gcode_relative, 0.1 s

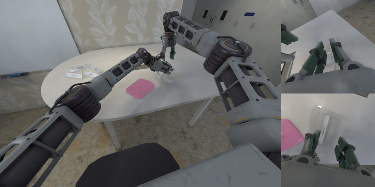R 740 -424 178, -2 -11 -99, -10 -99 11, 57. L 628 -383 137, -6 -88 -47, -99 11 -9, 22. Camera 109 -27 465, 70 -20 -68, -28 -96 0

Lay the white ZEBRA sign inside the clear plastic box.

T1 G91 G1 X-0.3 Y0.4 Z0.3
T2 G91 G1 X-4.0 Y8.5 Z13.1 A0.0 B0.0 C0.0 S26.5
